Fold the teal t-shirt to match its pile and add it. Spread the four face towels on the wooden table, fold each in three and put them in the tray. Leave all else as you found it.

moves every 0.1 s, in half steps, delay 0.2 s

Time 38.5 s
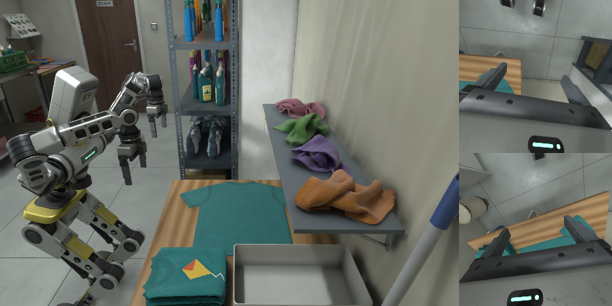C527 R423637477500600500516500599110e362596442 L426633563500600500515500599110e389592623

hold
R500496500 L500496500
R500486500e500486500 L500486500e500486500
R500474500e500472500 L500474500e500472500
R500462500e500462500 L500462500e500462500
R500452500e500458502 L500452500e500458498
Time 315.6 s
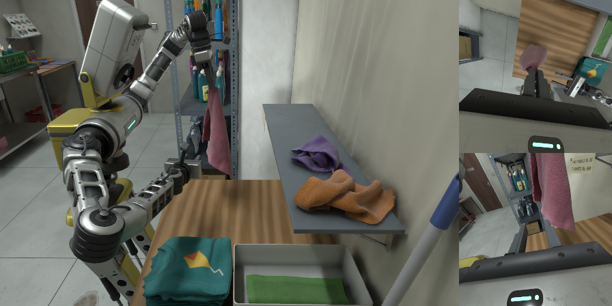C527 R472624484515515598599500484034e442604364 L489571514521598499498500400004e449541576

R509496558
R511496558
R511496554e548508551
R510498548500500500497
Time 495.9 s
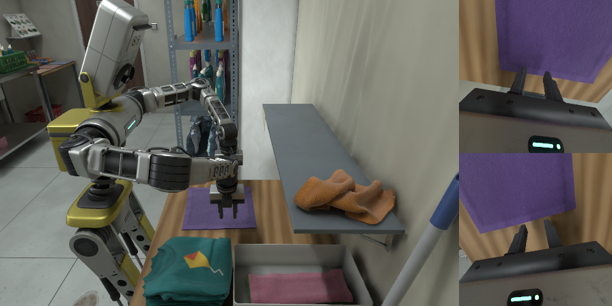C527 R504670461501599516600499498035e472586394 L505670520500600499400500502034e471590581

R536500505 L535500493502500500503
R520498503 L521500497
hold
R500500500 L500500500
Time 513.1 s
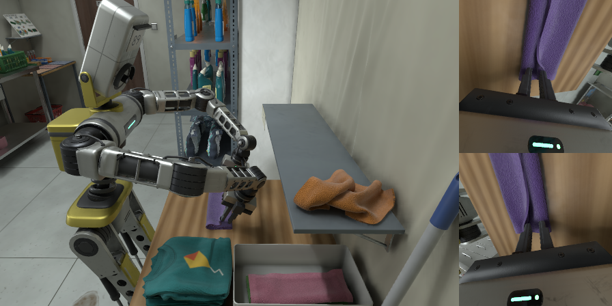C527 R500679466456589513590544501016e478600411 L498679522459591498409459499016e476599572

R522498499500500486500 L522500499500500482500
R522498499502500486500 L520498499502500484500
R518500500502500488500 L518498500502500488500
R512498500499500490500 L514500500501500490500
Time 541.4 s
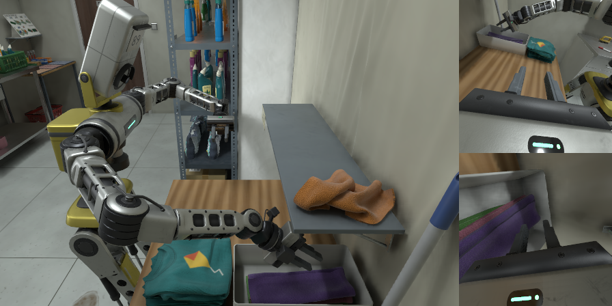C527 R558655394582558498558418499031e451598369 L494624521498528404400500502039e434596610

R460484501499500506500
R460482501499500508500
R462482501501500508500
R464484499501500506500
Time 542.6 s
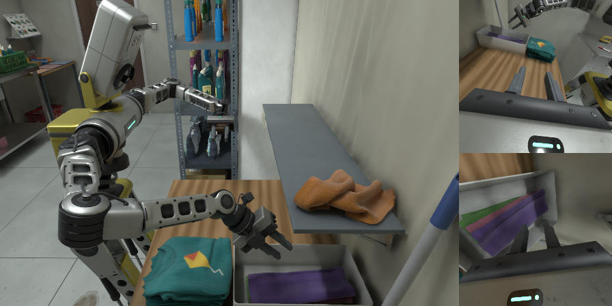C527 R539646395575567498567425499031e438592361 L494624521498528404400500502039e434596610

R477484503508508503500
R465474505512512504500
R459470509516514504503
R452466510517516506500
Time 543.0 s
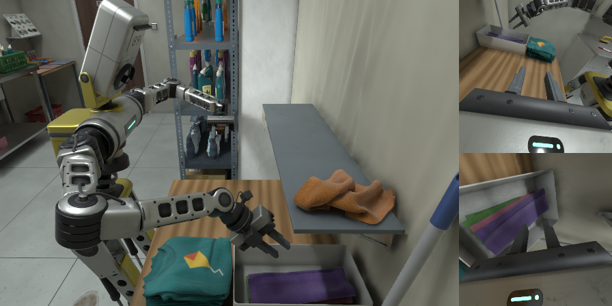C527 R538645395574567498567426496031e436592360 L494624521498528404400500502039e434596610

R450462510517518508500
R454462510519518507500
R462466511519518507500
R473468509519518507500
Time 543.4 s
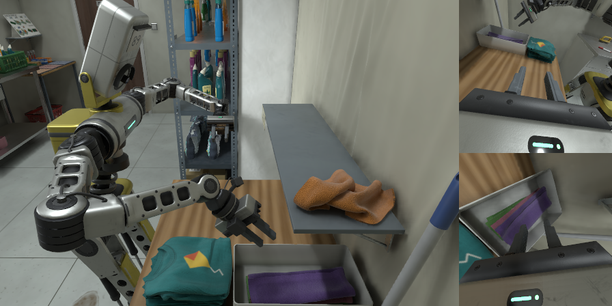C527 R527637397571571497569431478034e429590357 L494624521498528404400500502039e434596610

R481470508519520507500
R485472506520520505500
R489472507518518502503
R491474507518518502500
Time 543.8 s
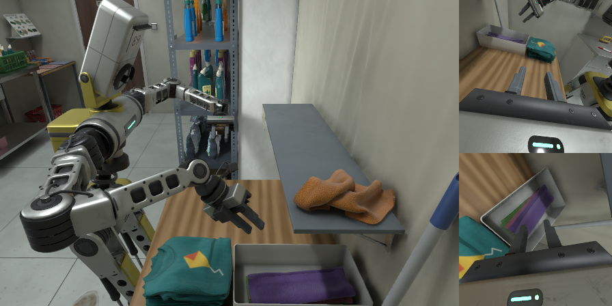C527 R520630399567574498567438459034e426589356 L494624521498528404400500502039e434596610

R491476507520520503500
R491476507520520503500
R491476507518520502500
R493476509518520502500e500488500
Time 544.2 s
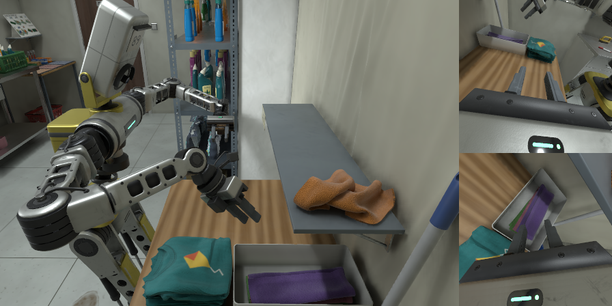C527 R518625400566575499562446443037e425589356 L494624521498528404400500502039e434596610

R493478509520518503500
R495478507520518503500
R495480505518520502500
R495480507518520502500
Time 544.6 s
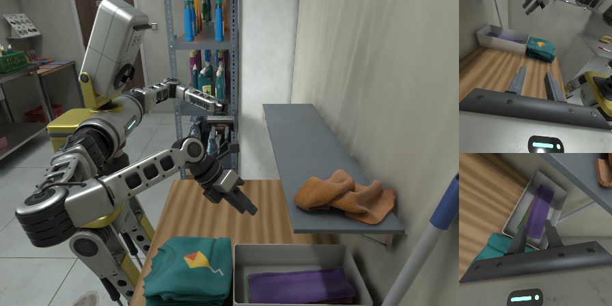C527 R516620402564577500553456428037e425587357 L494624521498528404400500502039e434596610

R495478509520520503500
R495480509520520503500
R497480510518520502503
R499480510518518502500
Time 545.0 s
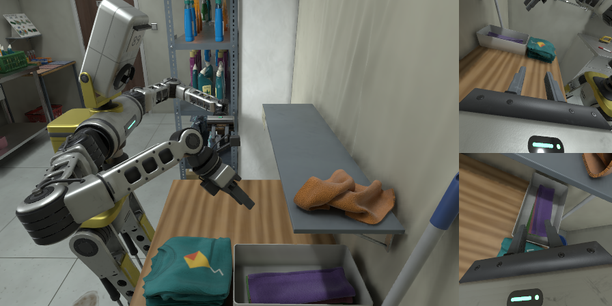C527 R515615404563578503540470414037e426586357 L494624521498528404400500502039e434596610

R499480510520518503500
R499478510520520503500
R499478510518520502500
R501478510518520502500
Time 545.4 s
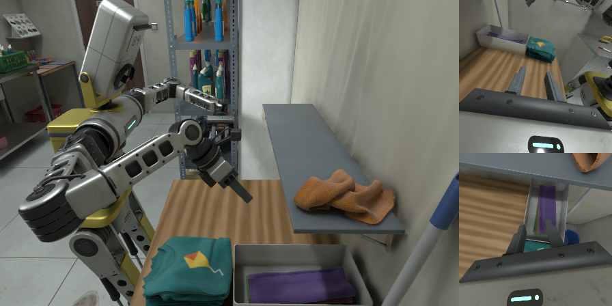C527 R514610406562578505528484405040e427584357 L494624521498528404400500502039e434596610

R502478512518520502500
R504478513512522500500
R508474513504526497500
R514472518501526496500e534470519
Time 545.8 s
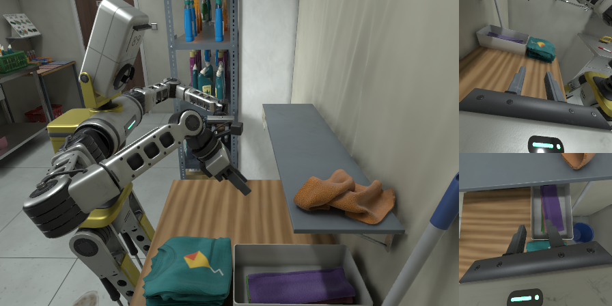C527 R514605409561579506513498401040e430583358 L494624521498528404400500502039e434596610

R517470520498526498500
R523470521498528498500
R527470524499528496500
R531470524499526496500
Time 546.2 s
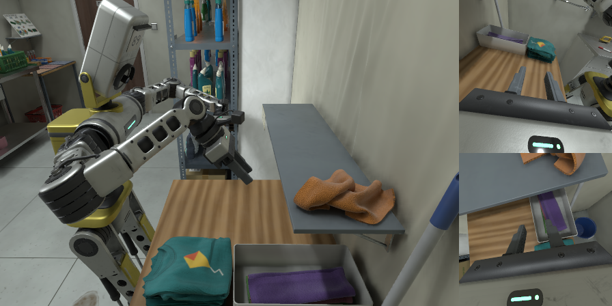C527 R517600412563577495493499400040e437577362 L494624521498528404400500502039e434596610

R533472523500526498500
R536476521500528498500
R536478517499528496503
R537482511499526496500
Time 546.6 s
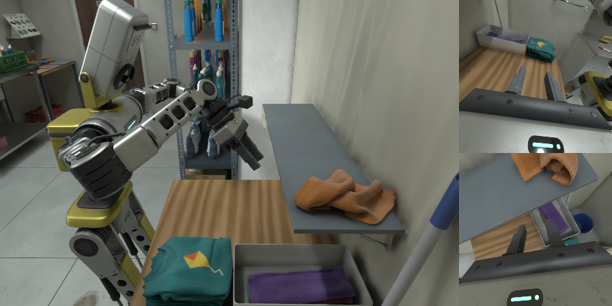C527 R523594417563576484476499403040e448570371 L494624521498528404400500502039e434596610

R540486505500526498500
R545494498500526498500
R550498490498524498500
R561504482498520498500
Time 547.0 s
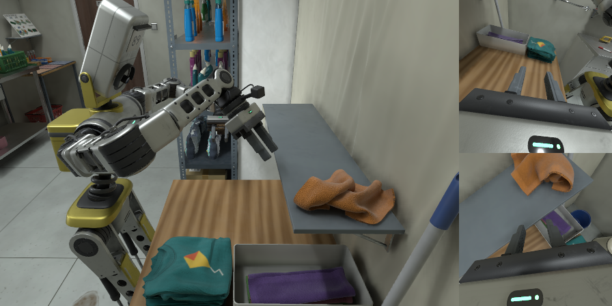C527 R532589420559575469454500411043e457566381 L494624521498528404400500502039e434596610

R574508475500520500500
R581512470500520500500
R577516468500518498500
R561524468500512498500
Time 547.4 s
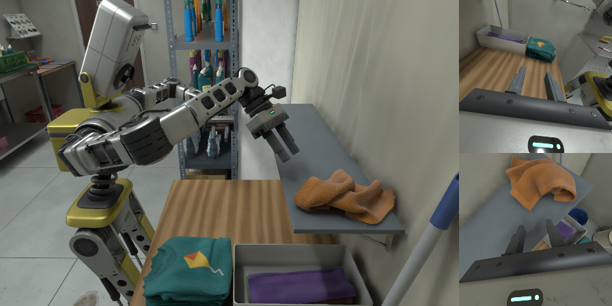C527 R545590416553574459439500420043e464565391 L494624521498528404400500502039e434596610

R544528471500506500500
R529530476
R518530482
R509518489
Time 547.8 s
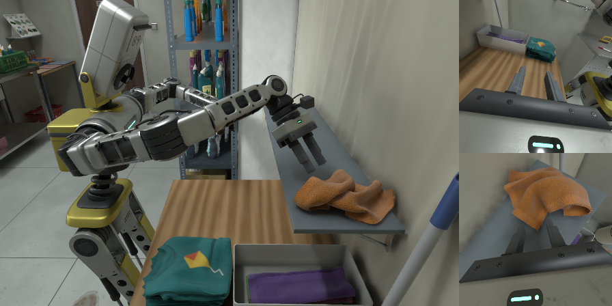C527 R558594410549574454432500427043e471569399 L494624521498528404400500502039e434596610

R503506496
R500500500
hold
hold
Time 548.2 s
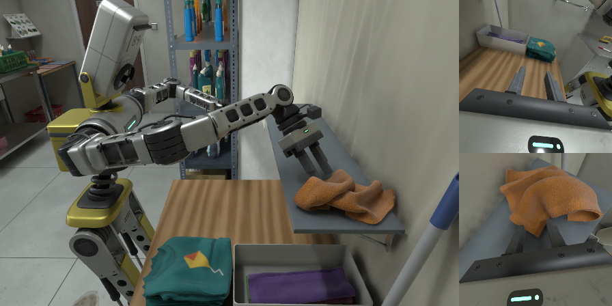C527 R561599407549574454432500427043e471571399 L494624521498528404400500502039e434596610

R502508498
R504514497
R504516497
R502514498
R500512500
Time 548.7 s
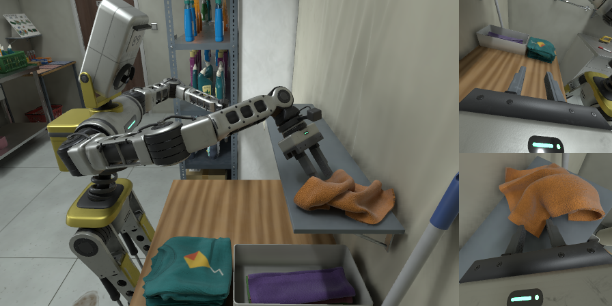C527 R561600407549574454432500427043e471572399 L494624521498528404400500502039e434596610

R500508500e496496497
R500504500500500500497
R500500502500500498509
hold
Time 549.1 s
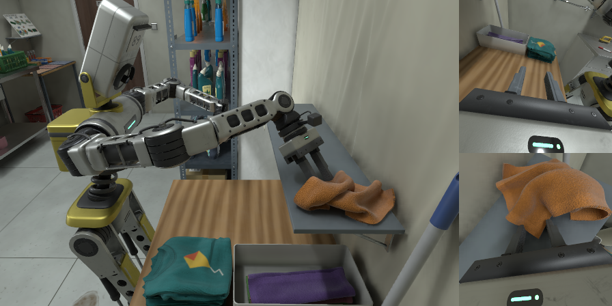C527 R562603406549574454432500427043e471572399 L494624521498528404400500502039e434596610

R500500500500500500496
hold
hold
hold
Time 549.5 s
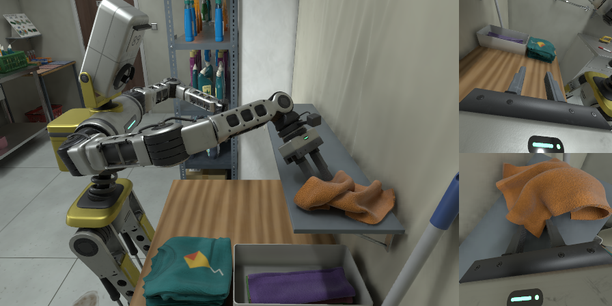C527 R562603407549574454432500427037e471572398 L494624521498528404400500502039e434596610

R500500500500500500496
hold
hold
hold
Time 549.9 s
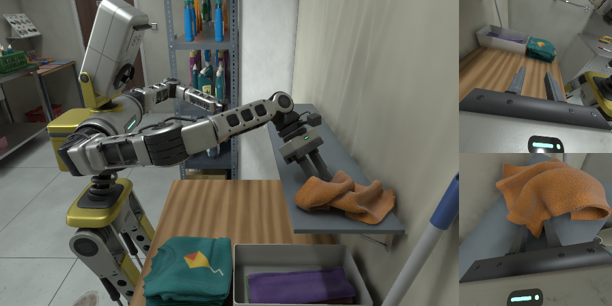C527 R562603407549574454432500427033e471572398 L494624521498528404400500502039e434596610

R500500500500500500496
hold
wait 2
R500500500500500500496
hold
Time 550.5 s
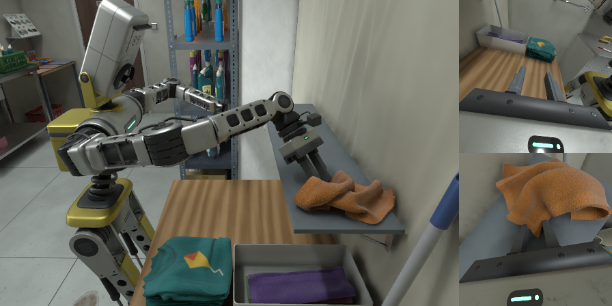C527 R562603407549574454432500427029e471572398 L494624521498528404400500502039e434596610

hold
hold
R500500500500500500496
hold
hold
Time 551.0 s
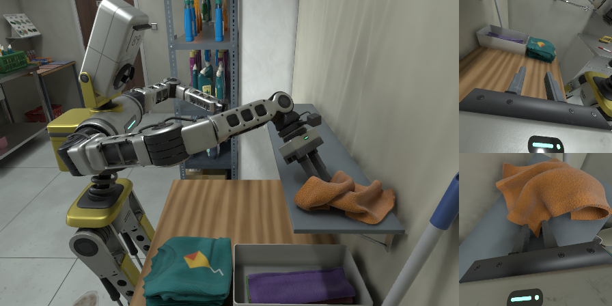C527 R562603407549574454432500427021e471572398 L494624521498528404400500502039e434596610

hold
R500500500500500500496
hold
hold
hold
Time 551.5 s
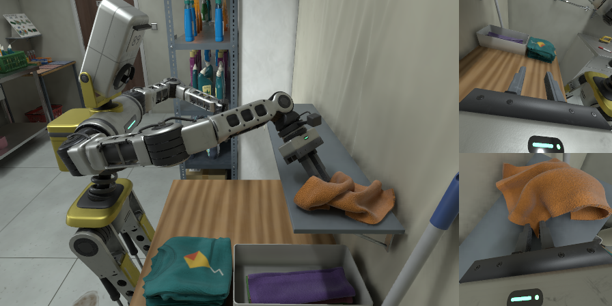C527 R562603407549574454432500427018e471572398 L494624521498528404400500502039e434596610

R500500500500500500496
hold
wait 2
R500500500500500500493
R500500500500500500493
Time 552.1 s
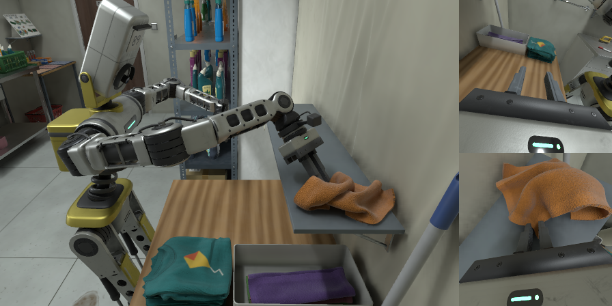C527 R562603407549574454432500427014e471572398 L494624521498528404400500502039e434596610

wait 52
R500492500
R498482502
R497470504
R496464503498498500500
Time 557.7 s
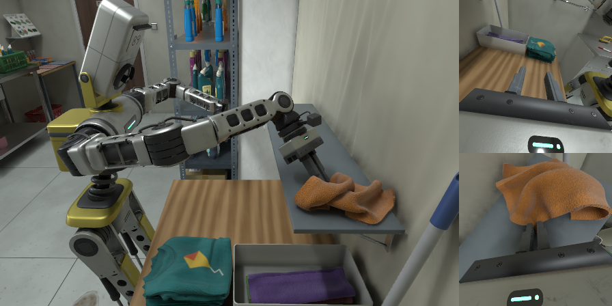C527 R562603407549574454432500427008e471572398 L494624521498528404400500502039e434596610

R496460503
R493456505498498500500
R493454507498498498500
R493456507498498498500
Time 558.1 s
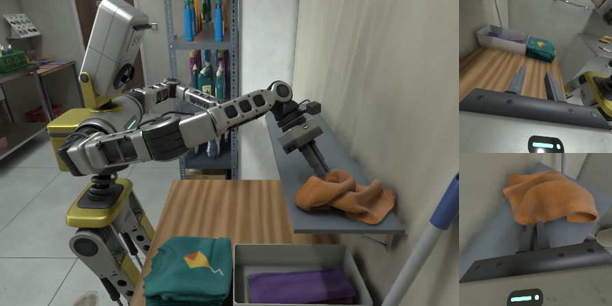C527 R561596407550574454432500426008e471568400 L494624521498528404400500502039e434596610

R493456507498496498500
R491456509496494497500
R489456511497492496500
R489460509499492496500
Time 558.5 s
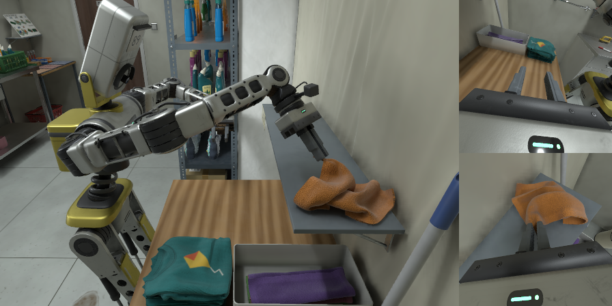C527 R559585409552572454434500425008e470564401 L494624521498528404400500502039e434596610

R493474505
hold
hold
hold
